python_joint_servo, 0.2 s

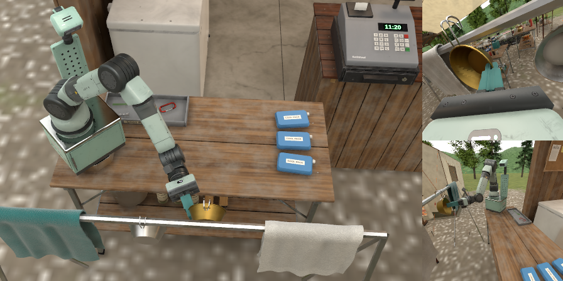R joints -28 43 -16 103 -132 56 -6, 675 20 381, 92 -39 -1, -38 -90 -19, 2. Camera 1182 -357 1610, -44 40 -80, 66 75 0
arm.servo_j([-0.490, 0.748, -0.282, 1.799, -2.308, 0.980, -0.102])
arm.gripper.move(0.002)

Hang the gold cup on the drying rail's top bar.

arm.servo_j([-0.469, 0.765, -0.286, 1.772, -2.326, 0.964, -0.094])
arm.gripper.move(0.000)
